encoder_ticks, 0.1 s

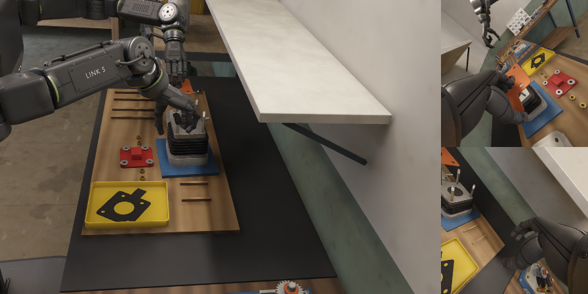R joints 130 73 -121 120 81 -61 38, 490 -282 283, 0 0 -100, 98 20 0, 47, tips 13 10 104, 20 68 106, 6 69 105, -8 34 55, -18 33 50. L joints 82 44 -80 86 123 -66 -60, 533 107 219, 1 -17 -98, 7 98 -17, 46, tips 12 -8 104, 18 -70 105, 4 -64 105, -9 -74 102, -23 -64 92. Torso joints 779. Base. Camera 370 -1063 751, 24 81 -54, 97 -22 10
3522,2879,674,3418,2968,1358,2485,47,13,10,104,20,68,106,6,69,105,-8,34,55,-18,33,50,2983,2549,1135,3028,3443,1302,1361,46,12,-8,104,18,-70,105,4,-64,105,-9,-74,102,-23,-64,92,779,0,0,2048

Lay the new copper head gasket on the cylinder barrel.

3523,2880,675,3418,2970,1358,2485,47,13,9,104,20,69,106,6,69,105,-8,34,56,-18,33,49,2992,2440,1135,2930,3424,1309,1370,30,12,-26,103,19,-58,104,4,-61,104,-11,-70,102,-24,-64,92,779,0,0,2048
